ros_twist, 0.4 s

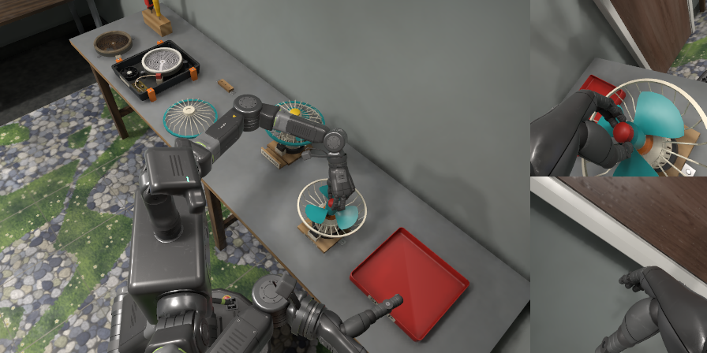R 399 -348 677, 99 3 12, 3 -100 2, 96, tips 15 -12 123, 21 106 124, 4 106 125, -13 107 122, -28 104 102. L 493 221 177, 0 -1 -100, -11 99 -1, 31, tips 16 -24 124, 24 -69 126, 6 -69 125, -10 -41 56, -21 -41 51. Base. Camera 155 -478 1298, 9 59 -80, 99 -13 1

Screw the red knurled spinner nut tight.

right_twist: {linear: {x: 0.000, y: 0.000, z: 0.000}, angular: {x: 0.00, y: 0.00, z: 0.00}}
right_gripper: {position: 0.096}
right_thumb: {thumb_x: 0.000, thumb_y: 0.000, thumb_z: 0.000}
right_index: {index_x: 0.000, index_y: 0.000, index_z: 0.000}
right_middle: {middle_x: 0.000, middle_y: 0.000, middle_z: 0.000}
right_ring: {ring_x: 0.000, ring_y: 0.000, ring_z: 0.000}
right_little: {little_x: 0.000, little_y: 0.000, little_z: 0.000}
left_twist: {linear: {x: 0.002, y: -0.002, z: -0.001}, angular: {x: 0.00, y: -0.01, z: 0.08}}
left_gripper: {position: 0.036}
left_thumb: {thumb_x: 0.000, thumb_y: 0.000, thumb_z: 0.000}
left_index: {index_x: 0.000, index_y: -0.004, index_z: 0.000}
left_middle: {middle_x: 0.000, middle_y: -0.004, middle_z: 0.000}
left_ring: {ring_x: 0.001, ring_y: 0.002, ring_z: 0.008}
left_little: {little_x: -0.001, little_y: 0.003, little_z: 0.013}
cmd_vel: {linear: {x: 0.000, y: 0.000}, angular: {z: 0.000}}
